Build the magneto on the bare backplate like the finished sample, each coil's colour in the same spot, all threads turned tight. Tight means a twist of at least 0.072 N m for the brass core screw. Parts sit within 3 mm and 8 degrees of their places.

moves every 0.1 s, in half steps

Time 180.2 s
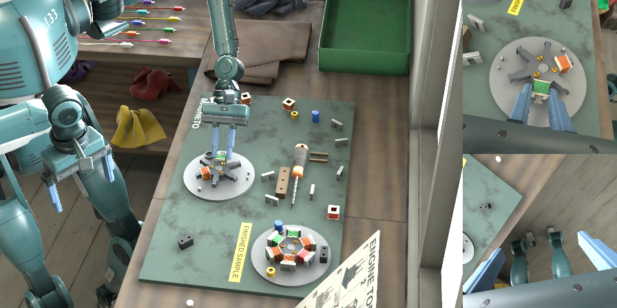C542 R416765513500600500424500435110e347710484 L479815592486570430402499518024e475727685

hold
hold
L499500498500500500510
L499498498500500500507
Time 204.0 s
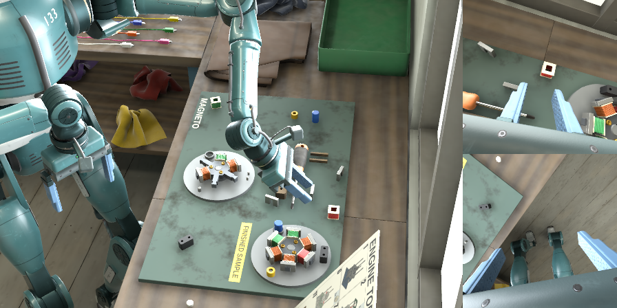C542 R416765513500600500424500435110e347710484 L532809552565575492488500401038e494726619

L542518472496514482500
L523516488498508489500e498526501
L510506496e500522504
L503502501
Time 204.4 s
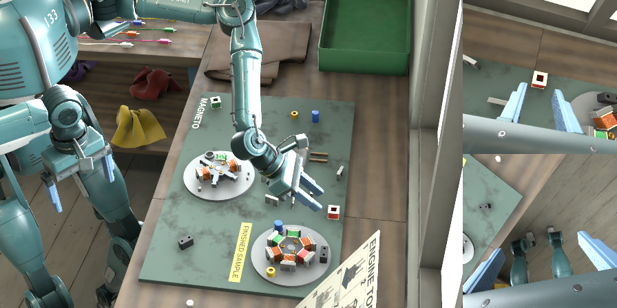C542 R416765513500600500424500435110e347711484 L536811549570571488483500401038e493731617

hold
hold
hold
L509510499
L518520498500498500500
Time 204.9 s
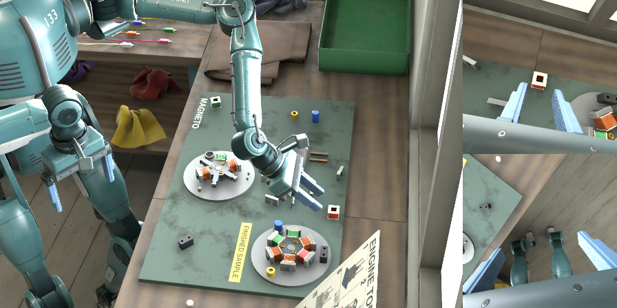C542 R416765513500600500424500435110e347711484 L537812549570571488483500401038e493731617

L524526497
L526528496
L523524495
L518520498500500500462
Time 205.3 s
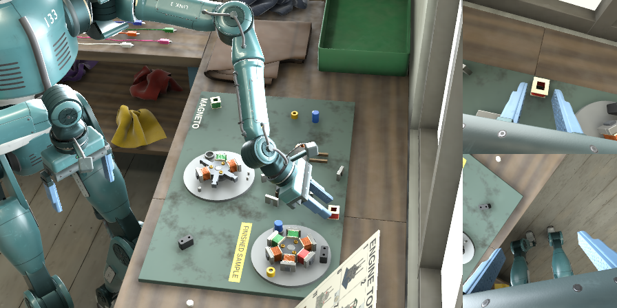C542 R416765513500600500424500435110e347711484 L542817548570571489484500401038e492735614

L511510498
hold
hold
L500500500
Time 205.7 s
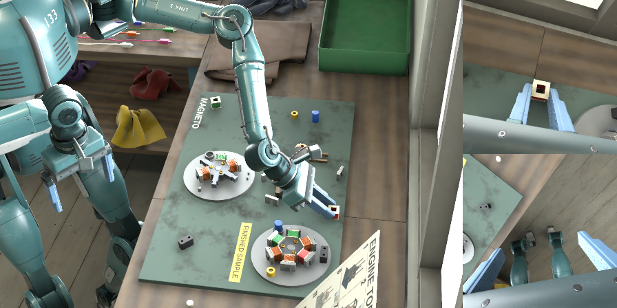C542 R416765513500600500424500435110e347711484 L543818548570571489484500401024e492736614

hold
L500496500
L497484502501502506500
L492468502502504515500
L476462507507510531500
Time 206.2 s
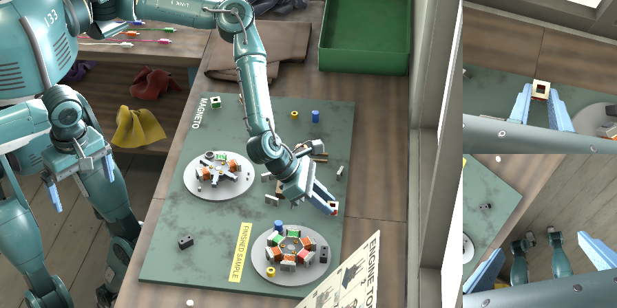C542 R416765513500600500424500435110e347711484 L542814548564576488482500402024e493734616

L456464513512516547500
L440470521516520561500
L430476524520522567500
L422484527525524567500
